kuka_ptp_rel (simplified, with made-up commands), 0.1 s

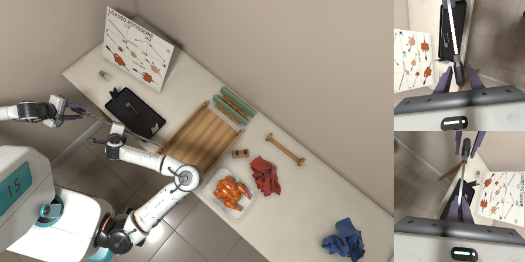R joints 116 35 -108 128 -115 53 14, 460 -10 201, 54 40 -74, 83 -9 55, 7. L joints 109 58 -100 124 -98 65 -31, 486 168 190, 45 -25 -85, -87 10 -49, 44. Torso joints 390. Base. Camera 169 -391 1286, 33 1 -94, 27 -96 9

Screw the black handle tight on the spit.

R: PTP_REL {A1 0.01, A2 -0.06, A3 0.01, A4 -0.01, A5 0.00, A6 0.03, A7 0.04}
R: GRIP(0.0)
L: PTP_REL {A1 -2.83, A2 3.24, A3 1.15, A4 -2.17, A5 6.88, A6 -4.65, A7 -9.23}
